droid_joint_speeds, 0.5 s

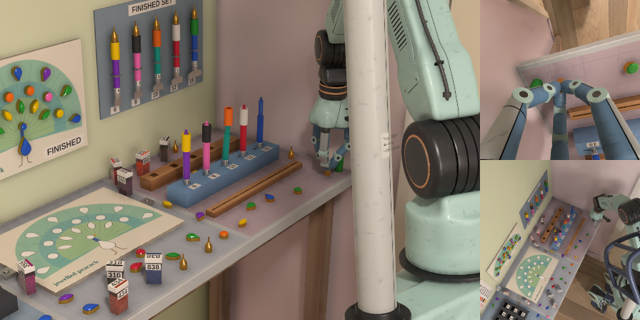R joints 20 24 111 6 35 -87, 405 -156 32, 0 0 -100, 47 88 0, 0, tips 0 -7 147, 7 4 147, -7 4 147. Torso joints 209. Camera -739 886 733, 74 -53 -41, -57 -82 2

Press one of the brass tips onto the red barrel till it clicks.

[-0.14, -0.16, -0.34, -0.08, 0.48, 0.05, 1.00, 0.000, 0.000, 0.000, 0.000, 0.000, 0.000, 0.000, 0.000, 0.000, 0.000]
